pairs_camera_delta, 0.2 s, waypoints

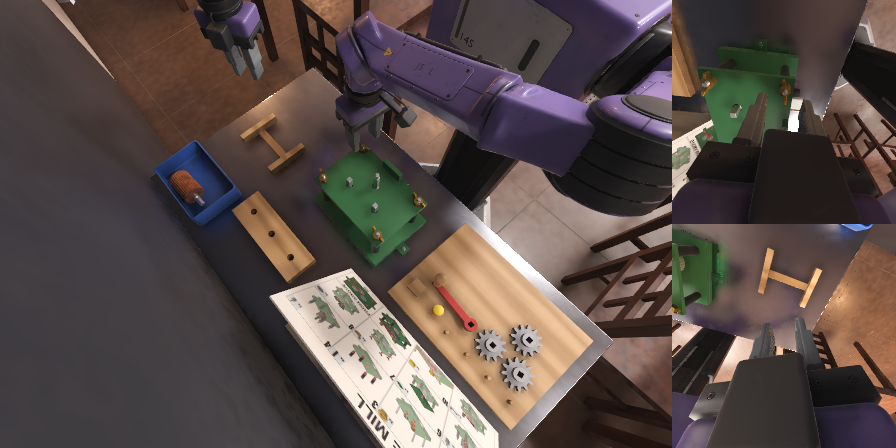R -171 -304 633, 7 36 93, -93 -31 19, 28. L 57 -178 662, 6 35 93, 81 -56 15, 42. Base. Camera 736, -6 -35 -93

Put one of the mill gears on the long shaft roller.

R: position x=+0 y=+0 z=-1 | L: position x=+23 y=+26 z=-32 rotation rx=-0.3 ry=-1.4 rz=-3.7 | base forward=+0 left=+0 turn_left=+0.0
